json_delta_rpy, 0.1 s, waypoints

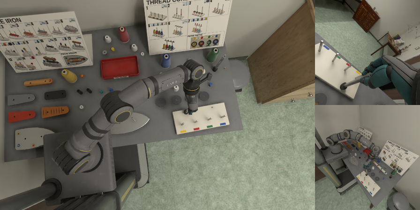R 201 -490 172, 0 -1 -100, -100 8 0, 4, tips 13 30 104, 18 46 104, 3 48 105. Base. Camera 48 -312 1095, 19 -3 -98, -15 -99 0

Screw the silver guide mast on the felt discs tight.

{"arm": {"position": {"x": 0.0, "y": 2.7, "z": 0.3}, "rotation": {"roll": 0.6, "pitch": 0.0, "yaw": -8.7}, "grip": 0.09, "thumb": {"thumb_x": 0.8, "thumb_y": -1.7, "thumb_z": 0.1}, "index": {"index_x": 0.0, "index_y": 2.2, "index_z": -0.1}, "middle": {"middle_x": -0.3, "middle_y": 2.1, "middle_z": 0.0}}, "base": {"forward": 0.2, "left": 0.4, "turn_left": 0.0}}
